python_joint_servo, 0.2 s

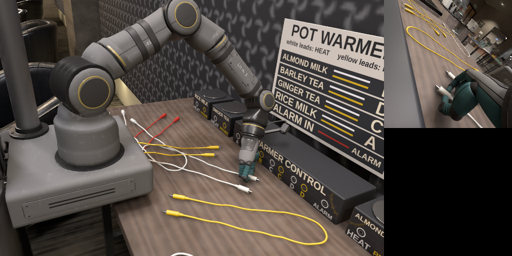R joints -15 56 -23 87 -7 68 150, 442 -101 819, 5 -9 -99, -84 -55 0, 2, tips 15 27 90, 15 47 92, 6 37 56. Torso joints 571. Base. Camera -15 -623 1301, 42 79 -45, 89 -45 5
arm.servo_j([-0.263, 0.977, -0.401, 1.522, -0.116, 1.179, 2.613])
arm.gripper.move(0.002)
arm.move_thumb(0.015, 0.027, 0.090)
arm.move_index(0.015, 0.047, 0.092)
arm.move_middle(0.006, 0.037, 0.056)
torso.move(0.571)
base.move(0.000, 0.000, 0.000)

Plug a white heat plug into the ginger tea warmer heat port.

arm.servo_j([-0.278, 0.923, -0.413, 1.546, -0.128, 1.205, 2.600])
arm.gripper.move(0.000)
arm.move_thumb(0.017, 0.044, 0.081)
arm.move_index(0.018, 0.033, 0.082)
arm.move_middle(0.006, 0.037, 0.055)
